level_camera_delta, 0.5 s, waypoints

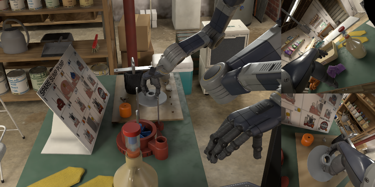R 13 703 1176, 0 100 1, -73 0 68, 36, tips 15 20 124, 24 72 125, 7 72 125, -9 41 57, -22 41 52. L 180 478 534, -24 96 -13, 95 26 17, 96, tips 15 12 123, 21 -106 124, 4 -106 125, -13 -107 122, -28 -104 102. Base. Camera 789, -2 51 86, 100 5 0

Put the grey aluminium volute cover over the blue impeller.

R500390480499499500485t502521495i499491498m499490497r499501499l500500500 L500500500501500500500 B500500500
